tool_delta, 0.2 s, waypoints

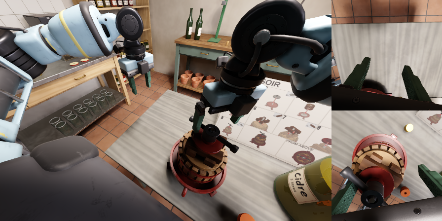R 139 240 190, 0 100 0, 97 -1 25, 110. L -99 254 387, 0 100 0, 70 0 71, 59. Base. Head 30 45. Camera 485, 0 71 71, 100 0 0

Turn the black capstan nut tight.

R504504500500500500500 L500500500 B500500500
